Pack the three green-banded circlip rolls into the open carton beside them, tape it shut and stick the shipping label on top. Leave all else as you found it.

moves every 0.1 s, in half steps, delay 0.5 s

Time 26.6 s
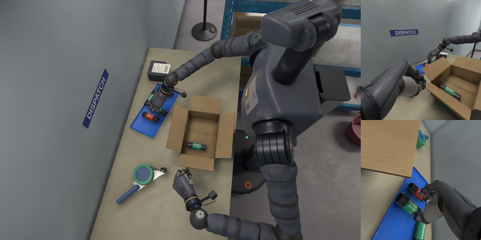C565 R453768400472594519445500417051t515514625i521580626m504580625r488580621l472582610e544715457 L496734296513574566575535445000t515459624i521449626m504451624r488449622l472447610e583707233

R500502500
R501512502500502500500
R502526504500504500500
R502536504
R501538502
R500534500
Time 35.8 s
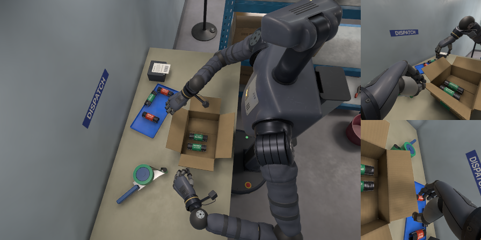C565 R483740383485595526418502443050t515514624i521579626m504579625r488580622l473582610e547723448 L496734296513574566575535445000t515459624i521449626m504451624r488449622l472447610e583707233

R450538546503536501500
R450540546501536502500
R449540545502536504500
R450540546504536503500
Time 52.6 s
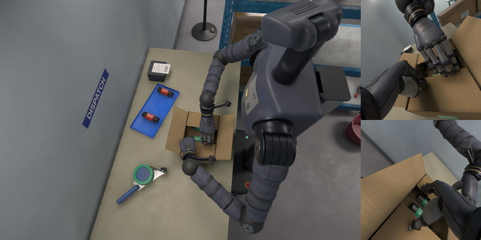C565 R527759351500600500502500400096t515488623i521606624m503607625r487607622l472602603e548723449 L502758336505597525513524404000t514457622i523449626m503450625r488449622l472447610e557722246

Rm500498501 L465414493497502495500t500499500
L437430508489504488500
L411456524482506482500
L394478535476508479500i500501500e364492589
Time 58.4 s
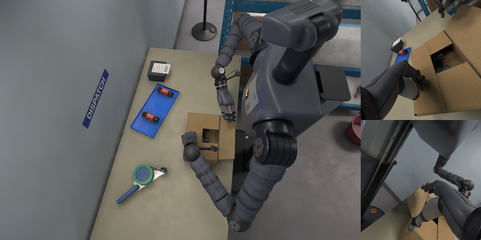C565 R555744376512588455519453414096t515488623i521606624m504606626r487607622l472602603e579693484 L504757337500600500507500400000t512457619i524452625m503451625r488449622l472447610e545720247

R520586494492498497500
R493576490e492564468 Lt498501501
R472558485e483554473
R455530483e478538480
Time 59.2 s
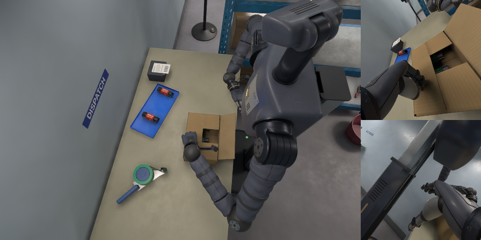C565 R580767386522567429520425436096t515488623i521606624m504606626r487607622l472602603e592699480 L504757337500600500507500400000t512458619i522451625m503451625r488449622l472447610e545720247

R450448503499502498500
R446450505500508491500 Lt498502500i499500500
R446458508501514484500 Li499500500
R448474509503518476500l497503499
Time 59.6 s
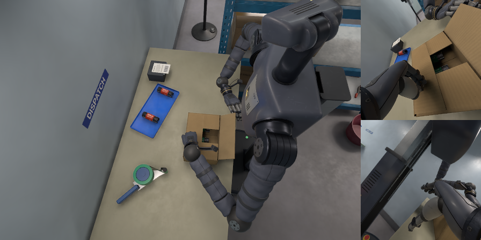C565 R570770383522567429520426436096t515488623i521606624m504606626r487607622l472602603e587705477 L504757337500600500507500400000t512458620i522451625m503451625r488449622l472447610e545720247

R455488508505522470500e491492505
R459504508507524469500l497503499e493494504
R465516507509522470500l497503498 Lt499501500
R473524505511520469500l497502499
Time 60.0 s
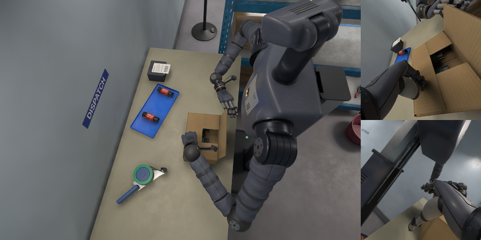C565 R559760383522566429516425436096t515488623i521606624m504606626r487607622l474600604e584702479 L504757337499600500507500400000t512458620i522452625m503451625r488449622l472447610e545720247

R478532505511518469500
R485544506509512477500l496499500 Li500501500
R489546506507508487500l496497502
R495532503505504493500l496496503
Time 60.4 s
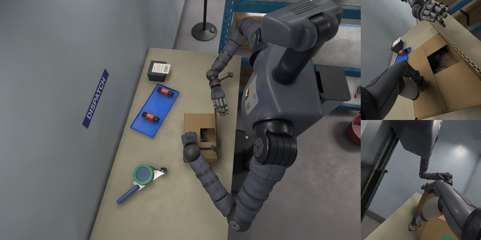C565 R549756385524564427491427433096t515488623i521606624m504606626r487607622l473604602e582700481 L504757337499600500507500400000t511459619i521452625m503452625r488449622l472447610e545720247

Rr499498500l497493505
R502510504
Rr498496501l499492505
Rr498495501l499492505
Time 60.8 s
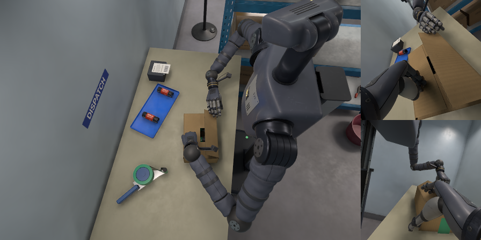C565 R544762386527564428470435431096t515488623i521606624m504606626r487607622l472611598e582702479 L504757337499600500507500400000t512459619i521452625m503451625r488449622l472447610e545720247

R504504503502500499500l499491505
R508492503499498503500r497495501l500491505
R514478502496494509500r498495501l501490505
R521468501495488516500r499497501l501489506 Lm499498501
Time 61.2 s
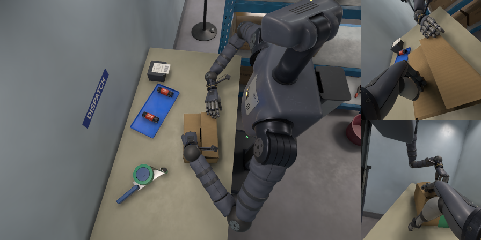C565 R543765386528564428468436430096t515488623i521606624m504606626r489610621l470611598e581704478 L504757337499600500507500400000t511459619i521453625m503452624r488449622l472447610e545720247

R526462498493486522500r501502500l501489506
R529456494493486522500l501491504
R524444494493488517500l502500500e501466520 Lm500497502
R514426497l502506497
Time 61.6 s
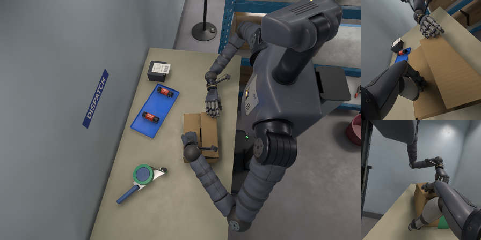C565 R543764386527564428470435430096t515488623i521606624m504606626r487606621l469607600e582703479 L504757337499600500507500400000t511459619i521453625m504452624r488449622l472447610e545720247

R498414501l501508497
R479416504
R471430504500498500500l500503499
R474450502l500502499
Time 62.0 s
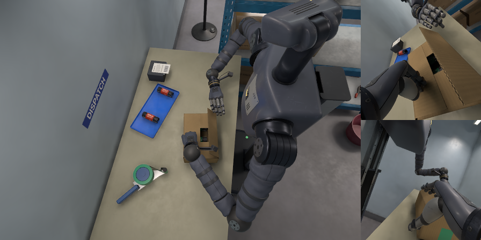C565 R548755385524565427486428432096t515488623i521606624m504606626r487606622l471595607e583699481 L504757337500600500507500400000t511459619i521453625m503452624r488449622l472447610e545720247

R483470502l500502499
R491484500
hold
hold
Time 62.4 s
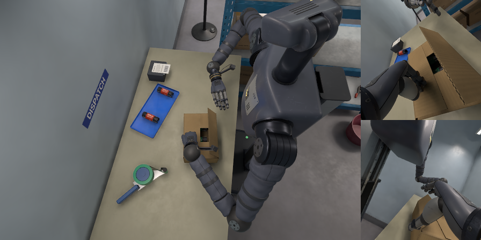C565 R548738385524564427491427432096t515488623i521606624m504606626r487606622l472602603e583689486 L504757337499600500507500400000t511459619i521453625m503452624r488449622l472447610e545720247

R500500500
hold
hold
hold
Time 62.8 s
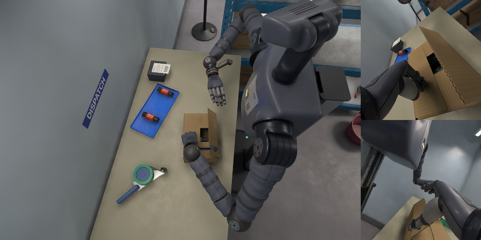C565 R544730386524565428491427432096t515488623i521606624m504606626r487606622l472604602e582686487 L504757337499600500507500400000t511459619i521453625m504452624r488449622l472447610e545720247

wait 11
L493484499
L488460499
L481432499
L477414494501498497500t500494498i500502499m500502499
L469410475503494496500t502481492i499510496m501506497
L463420451503488494500t503477489i499512495m501507496
L459444426505482488500t502488495i499505498m501505497e507462458
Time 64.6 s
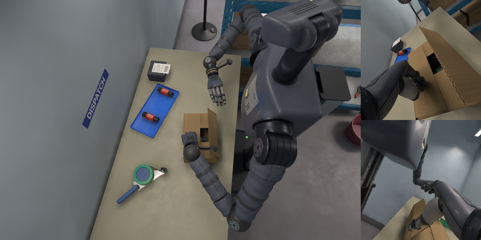C565 R544730386524564427491427432096t515488623i521606624m504606626r487606622l472605602e582686487 L504756337500600500507500400000t511460619i521453624m503450625r488449622l472447610e545720247

L457468409507476487500t502498499i501498501m501504498
L458482402509474486500t502506502i503493503m501502499
L457486400508474485500
L456486399508474485500m500502499
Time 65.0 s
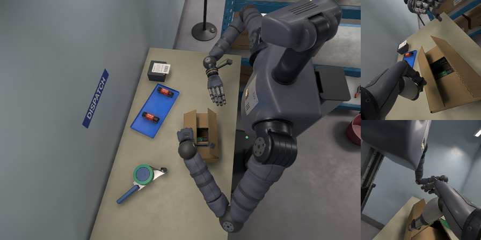C565 R544730386524564427491427432096t515488623i521606624m504606626r487606622l472605602e582686487 L499739335501600501509501400000t510456618i522456623m503450626r488449622l472447610e537715246

L457486400509474486500
L457486400507474487500m500502499
L457486400506474486500i499500500
L457486400506474486500t500495499i499503499m501503499
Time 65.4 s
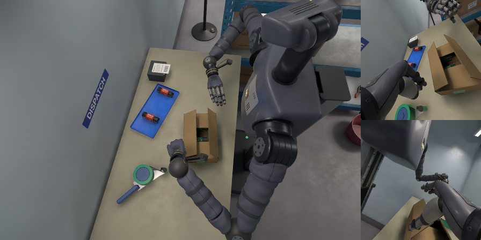C565 R544730386524564427491427432096t515488623i521606624m504606626r487606622l472605602e582686487 L490730317509599507525505403000t510455618i521457623m503448626r488449622l472447610e542706235

L457486400506474486500t500500501i499500500m500502499
L459486400508474485500
L459486400509476486500
L460486401507476487500
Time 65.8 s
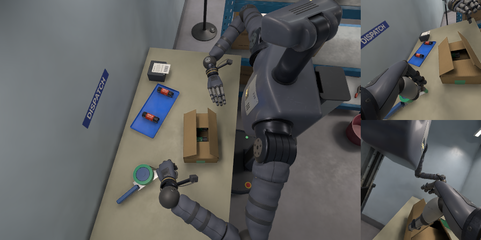C565 R544730386524564427491427432096t515488623i521606624m504606626r487606622l472605602e582686487 L481726295518597516544507411000t510458619i522453625m503449626r488449622l472447610e548697227

L458486402506474486500i501500500
L459486404506474486500
L462486409507476487500
L472490429504482491500
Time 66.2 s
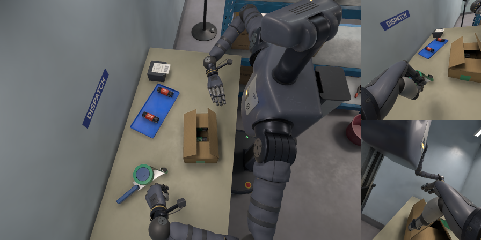C565 R544730386524564427491427432096t515488623i521606624m504606626r487606622l472605602e582686487 L472723273524593526562506422000t510458620i521452625m503450626r488449622l472447610e549692224

L481494451503488492500
L489498474500494496500
L494498489499498498500t499499500
hold
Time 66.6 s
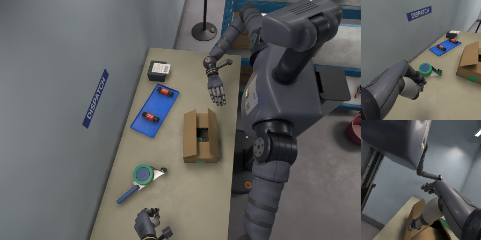C565 R544730386524564427491427432096t515488623i521606624m504606626r487606622l472605602e582686487 L463719252528589537576503436000t510458620i522453625m503450626r488449622l472447610e544689225

hold
hold
B501500497
B504500485
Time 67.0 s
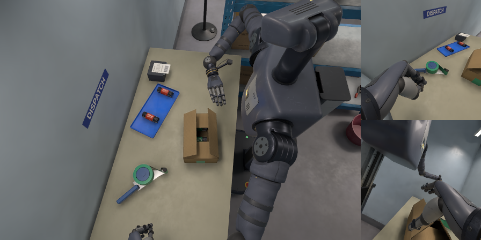C565 R544730386524564427491427432096t515488623i521606624m504606626r487606622l472605602e582686487 L458718240529586543583500444000t510459620i522453625m503450626r488449622l472447610e537688227

B508500467
L496500505 B512499451
B514499441
L496500505 B515499438
